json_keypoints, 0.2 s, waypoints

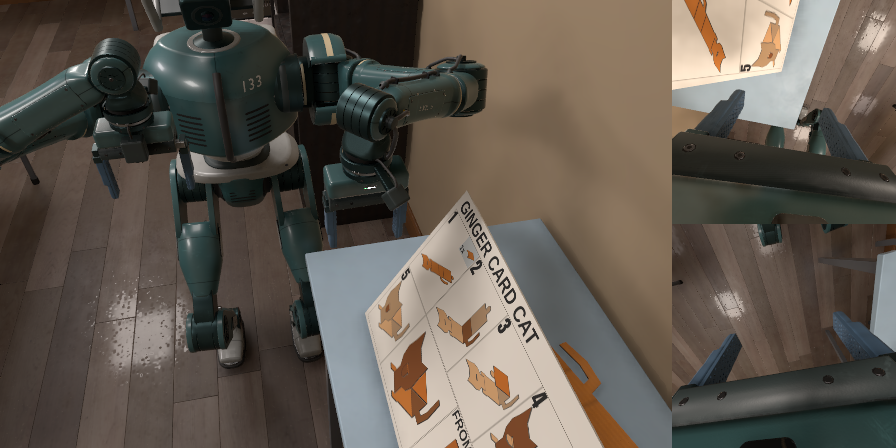R 332 -119 231, 0 0 -100, 0 100 0, 110. L 490 201 214, 1 1 -100, 3 -100 -1, 89. Base. Camera 1077 67 799, -72 11 -68, 17 99 -2
{"right": {"points": [331.9, -118.7, 350.8, 331.8, -183.5, 230.7, 331.9, -53.5, 230.9]}, "left": {"points": [488.7, 200.5, 333.9, 491.4, 146.8, 213.6, 488.6, 255.7, 214.2]}, "base": [0.0, 0.0, 0.000]}

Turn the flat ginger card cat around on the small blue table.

{"right": {"points": [331.9, -118.5, 350.6, 331.9, -183.5, 230.6, 331.9, -53.5, 230.6]}, "left": {"points": [445.4, 233.0, 322.3, 445.4, 178.5, 202.3, 445.2, 287.5, 202.2]}, "base": [-0.3, 0.1, 0.000]}
